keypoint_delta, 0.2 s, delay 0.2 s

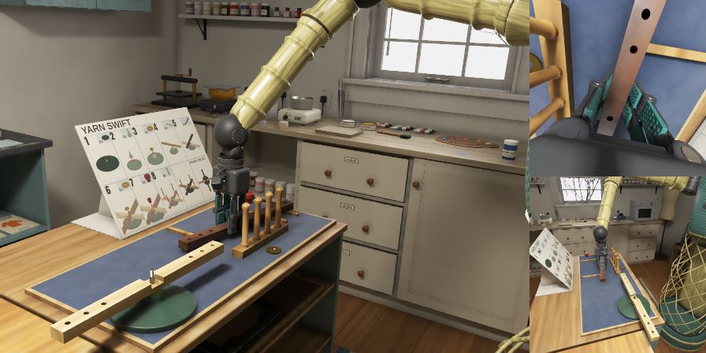R -68 482 1211, 0 100 0, -77 0 64, 30. Base. Camera 525, 1 28 96, 100 -4 0

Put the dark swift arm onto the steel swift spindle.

R497424496493501505510501493 B500500500
